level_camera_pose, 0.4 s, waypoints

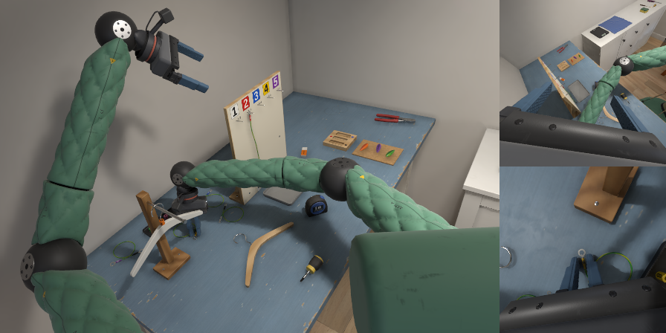R -299 876 837, 1 95 -32, -100 0 -1, 15. L -166 324 851, 71 63 32, 14 32 -94, 110. Base. Camera 891, -8 60 80, 99 13 0
R425719459501595468400500499015 L459581463571563532514532406110 B500500500

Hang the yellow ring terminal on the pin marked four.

R425719459501595468400501499000 L458581463
